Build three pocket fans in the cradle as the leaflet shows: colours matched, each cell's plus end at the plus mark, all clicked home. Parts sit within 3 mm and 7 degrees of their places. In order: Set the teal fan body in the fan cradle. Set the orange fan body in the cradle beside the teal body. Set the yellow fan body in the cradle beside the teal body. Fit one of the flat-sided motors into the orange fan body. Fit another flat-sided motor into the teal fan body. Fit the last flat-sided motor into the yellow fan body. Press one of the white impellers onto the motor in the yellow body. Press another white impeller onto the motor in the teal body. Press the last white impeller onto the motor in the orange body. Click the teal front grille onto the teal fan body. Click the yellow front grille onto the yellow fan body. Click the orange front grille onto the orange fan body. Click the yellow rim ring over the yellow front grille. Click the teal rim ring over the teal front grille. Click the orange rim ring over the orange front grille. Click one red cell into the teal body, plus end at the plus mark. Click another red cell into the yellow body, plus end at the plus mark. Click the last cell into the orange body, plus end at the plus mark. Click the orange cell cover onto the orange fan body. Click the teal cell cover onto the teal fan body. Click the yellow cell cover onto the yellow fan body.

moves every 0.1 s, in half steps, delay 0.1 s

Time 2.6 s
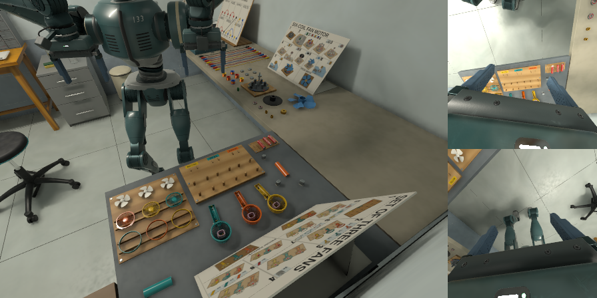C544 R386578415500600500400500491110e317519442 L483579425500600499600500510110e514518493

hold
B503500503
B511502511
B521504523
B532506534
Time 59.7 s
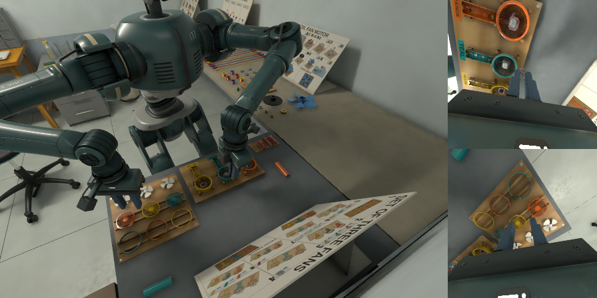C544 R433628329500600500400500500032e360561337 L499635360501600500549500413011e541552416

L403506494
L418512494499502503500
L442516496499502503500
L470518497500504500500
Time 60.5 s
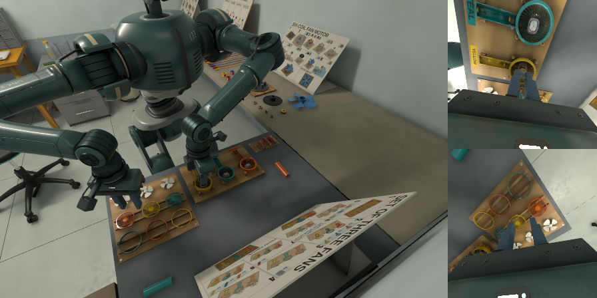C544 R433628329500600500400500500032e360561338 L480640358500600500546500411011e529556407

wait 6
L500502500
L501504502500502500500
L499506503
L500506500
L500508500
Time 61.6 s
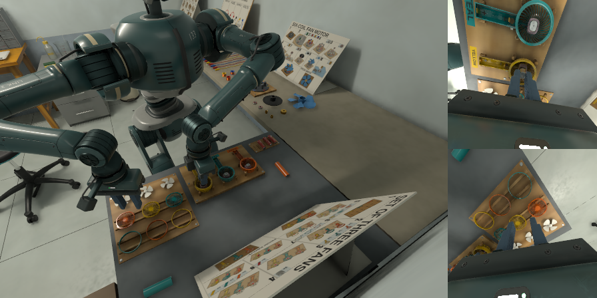C544 R433628329500600500400500500032e360561338 L480641358500600500545500411011e529556407

L500508500
hold
hold
hold
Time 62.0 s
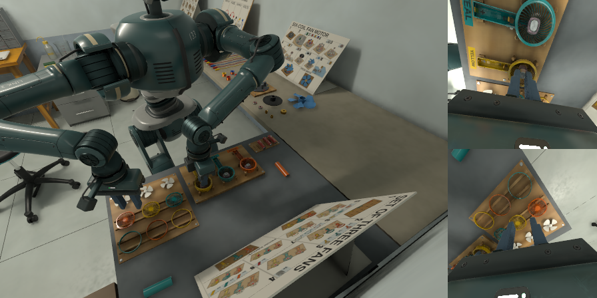C544 R433628329500600500400500500032e360561338 L480642358500600500545500411011e529557407

L500506500
L500510500
L500512500
L500510500
L500506500
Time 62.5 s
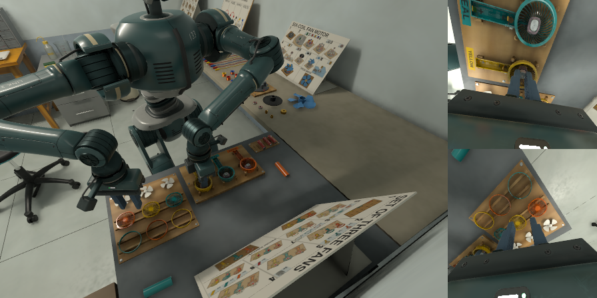C544 R433628329500600500400500500032e360561338 L480644358500600500545500411011e529558407

L500504500
hold
hold
hold
R500500500500502500488 L500500500500500500510
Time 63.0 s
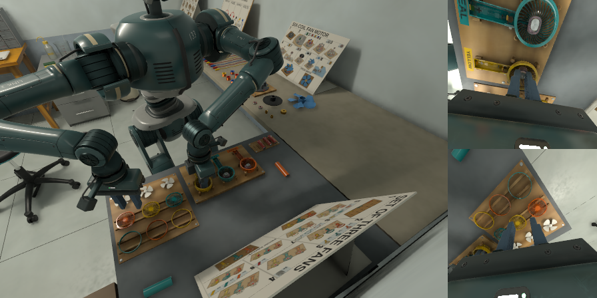C544 R433628329500600500400500500032e360561338 L480645358500600500545500411011e529559407

L500500500500500500508
R500500500500500500500
hold
L500488500
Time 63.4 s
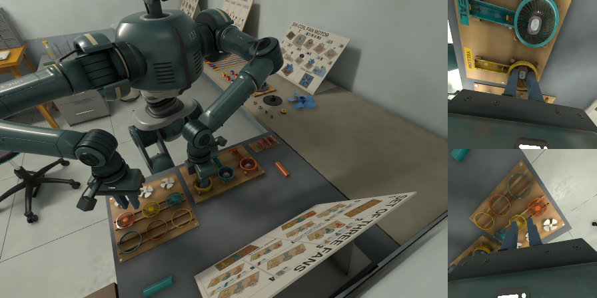C544 R433628329500600500400500501020e360561338 L480645358500600500545500411019e529559407

L500464500
R506504511504500501500 L515452514
R515510531513500500500 L542458537
R524516553518500498500 L563470557
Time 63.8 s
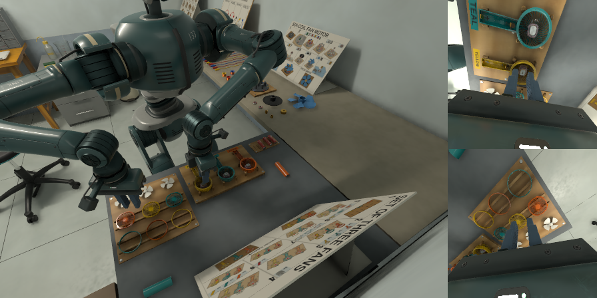C544 R434629331500600503400500501020e360561337 L482638361500600500545500411019e531555408

R532522570521500499500 L575480566
R535526579521500499500 L578488569
R538530584521500499500 L578492571
R537528580521500499500e555492469 L578492571
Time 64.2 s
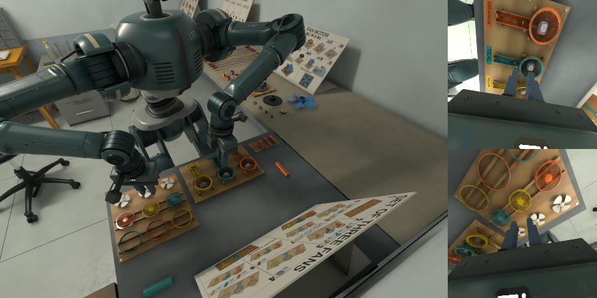C544 R441634346500598518400500501020e368560332 L498634375500600500545500411019e546548421

R532526570521500499500 L578490571
R523522551518500498500 L580490570
R513518534518500498500 L578492571e546486594
R506512517516500499500 L578492569500498500500e540488601
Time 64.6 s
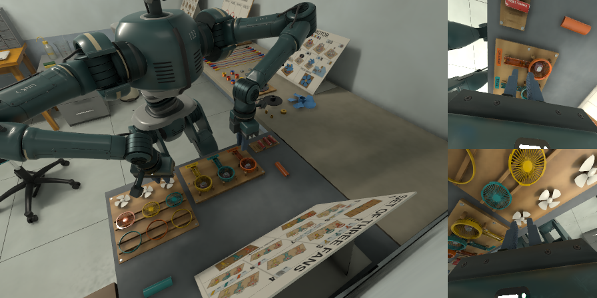C544 R447640360500594533400500501020e379560326 L518631393500600500545500411019e562544445

R503506508 L578490569e533494605
R503502501 L578490571e525498608
L578492571e517500608
L578492569e513520614
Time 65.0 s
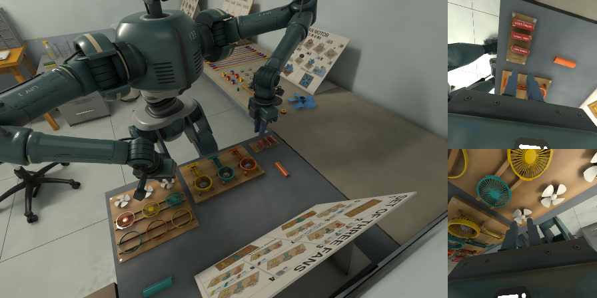C544 R447641361500593537400500501020e380561326 L533629407500600499546500411019e567543464

L580492568e507538618
R500500500 L574494564e499538610
L564498554e492536591
L550502542
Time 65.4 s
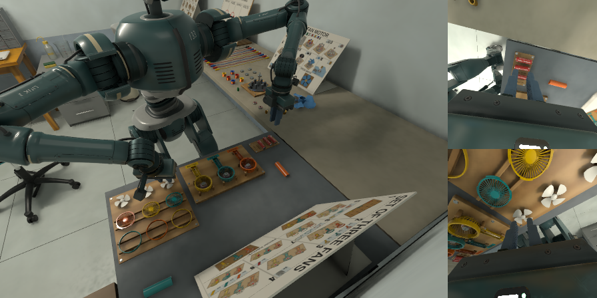C544 R447641361500593537400500501020e380561326 L549628422499600499546500411019e568549489

L533508529
L518510515
hold
hold
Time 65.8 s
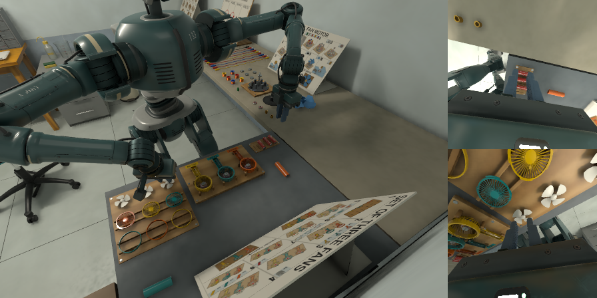C544 R447641361500593537400500501020e380561326 L556629427500600500546500411019e566554499

L500500500
hold
R498504507502500499500
R497512518
R499518522
R499520515
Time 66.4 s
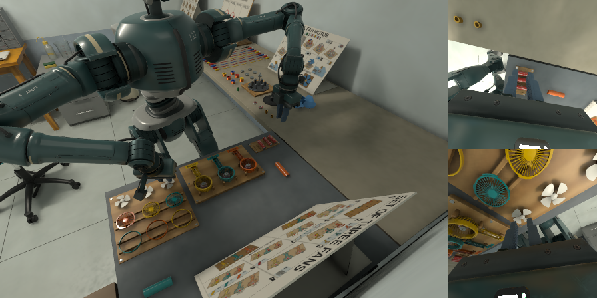C544 R447642363501593538400500501020e380562326 L556629427500600500546500411019e566554499

R498518507
R501512502500502500500e502512499
R501508502e498512501 Le501504502
hold
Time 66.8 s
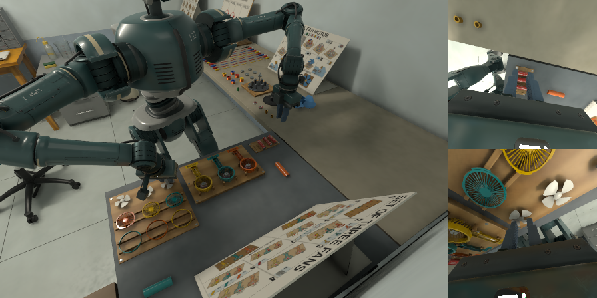C544 R447646365501593538400500501020e382564325 L556629427500600500546500411019e566554499

hold
hold
hold
R500500500500500500480
hold
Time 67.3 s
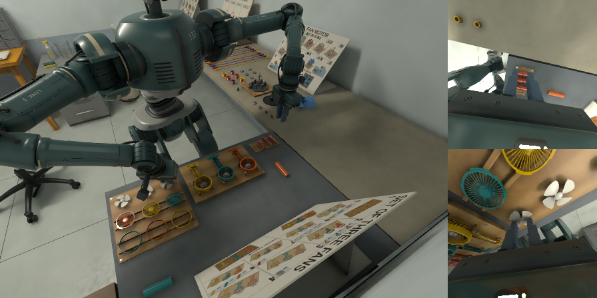C544 R447647365501593537400500502020e381565326 L556629427500600500546500411019e566554499

hold
hold
R500496500
R504478499
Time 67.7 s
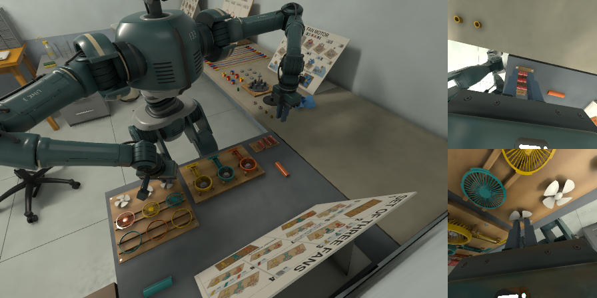C544 R447647365501593537400500502010e381564326 L556629427500600500546500411019e566554499

R514460497
R542458492
R572468489
R592480486
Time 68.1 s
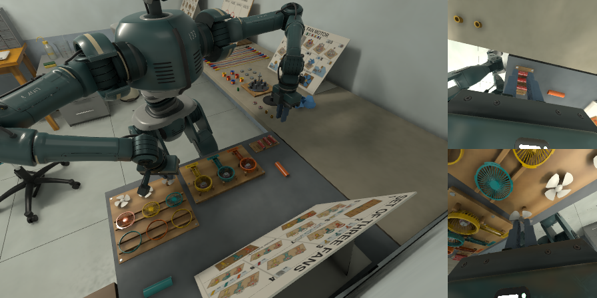C544 R453639364501593537400500502010e388562323 L555629427500600500546500411019e566554499

R598488484500502500500
R588496486e583494489
R572500489
R550504492
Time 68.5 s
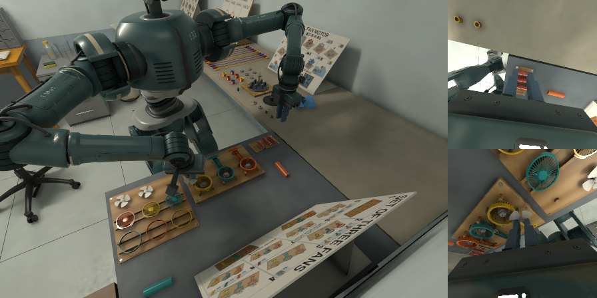C544 R471637361500593538400499502010e403561321 L556629427500600500546500411019e566554499

R530508496
R514508497
hold
R500502500
